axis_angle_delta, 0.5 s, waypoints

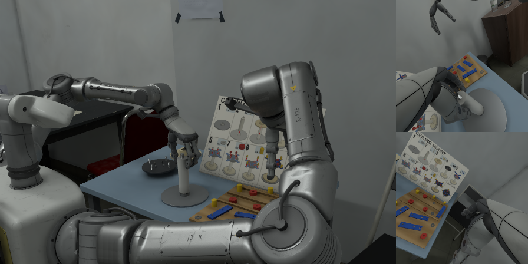R 500 -374 238, 0 0 -100, 100 0 0, 104, tips 9 -10 133, 25 112 135, 7 113 135, -11 113 131. L 561 31 123, -1 2 -100, -8 100 2, 37, tips 14 -23 134, 25 -77 135, 7 -77 135, -11 -43 70. Base. Camera -252 -830 611, 68 66 -31, 68 -73 -5

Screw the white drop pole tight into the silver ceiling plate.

right position: 0.0 0.0 0.0; rotation: -0.64 -0.76 -0.03 0.1
left position: 0.0 0.0 0.2; rotation: -0.01 -0.02 1.00 53.4; gripper: 3.7; thumb: 0.0 0.0 0.0; index: 0.0 0.0 0.0; ring: 0.0 0.0 0.1
base: 0.0 0.0 0.0
